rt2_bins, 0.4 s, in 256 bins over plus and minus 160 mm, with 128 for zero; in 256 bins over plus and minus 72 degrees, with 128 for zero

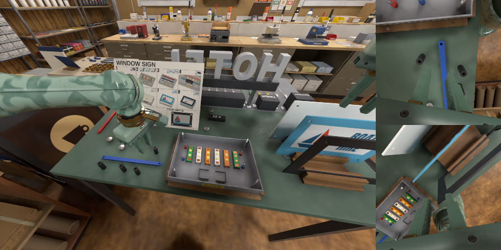R 417 -379 286, 0 1 -100, -64 -77 -1, 25. L 437 145 101, 1 -1 -100, -90 44 -1, 25. Base. Head 0 44. Camera 182 0 448, 72 0 -70, 0 -100 0

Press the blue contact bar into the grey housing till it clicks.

0 128 128 128 128 128 128 198 126 179 121 128 128 156 198 128 128 128 128 128
